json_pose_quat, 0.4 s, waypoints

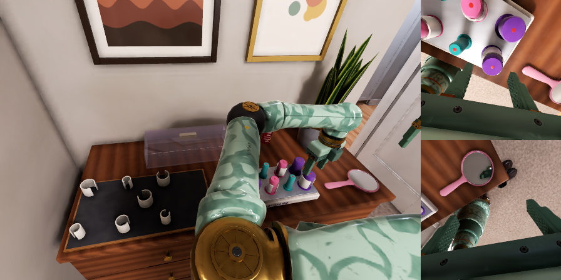R 495 -356 250, 0 0 -100, 0 -100 0, 110. L 461 -55 131, 0 0 -100, 54 -84 0, 57. Base. Camera -56 275 638, 77 4 -64, 10 -99 6
{"right": {"position": [0.495, -0.356, 0.250], "rotation": [0.000, -1.000, 0.000, 0.000], "gripper": 0.110}, "left": {"position": [0.461, -0.055, 0.131], "rotation": [0.001, -0.960, -0.280, -0.003], "gripper": 0.057}, "base": [0.000, 0.000, 0.000]}

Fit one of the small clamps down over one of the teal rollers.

{"left": {"position": [0.406, 0.084, 0.143], "rotation": [0.001, -0.979, -0.206, 0.000], "gripper": 0.043}}
